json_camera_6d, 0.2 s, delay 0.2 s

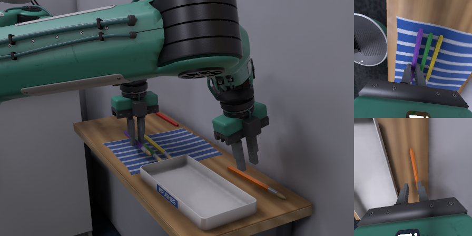R 152 94 1005, 20 89 42, 82 -38 42, 24. L -104 57 1208, 2 95 31, 91 -15 40, 12. Base. Camera 477, -3 -95 -32
{"right": {"position": [0.152, 0.094, 1.005], "rotation": [-0.528, -0.259, 0.808, 0.824, -0.385, 0.415], "gripper": 0.024}, "left": {"position": [-0.104, 0.057, 1.208], "rotation": [-0.424, -0.272, 0.864, 0.905, -0.153, 0.396], "gripper": 0.012}, "base": [0.000, 0.000, 0.000]}

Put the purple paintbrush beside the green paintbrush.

{"right": {"position": [0.152, 0.094, 1.005], "rotation": [-0.532, -0.255, 0.807, 0.821, -0.387, 0.419], "gripper": 0.024}, "left": {"position": [-0.104, 0.067, 1.210], "rotation": [-0.424, -0.275, 0.863, 0.905, -0.159, 0.394], "gripper": 0.008}, "base": [0.000, 0.000, 0.000]}
